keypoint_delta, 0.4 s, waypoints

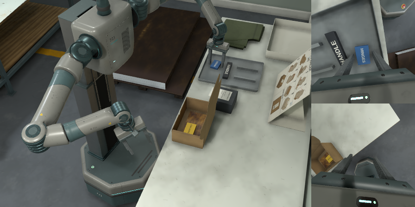R -119 1309 1032, 25 97 8, -89 26 -38, 84. L 325 1472 1810, 0 100 0, -88 0 47, 72. Base. Camera 2290, -3 71 71, 100 4 0

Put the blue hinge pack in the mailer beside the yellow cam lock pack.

R500500500500500500500500500 L499500499523500488477500512 B500500500
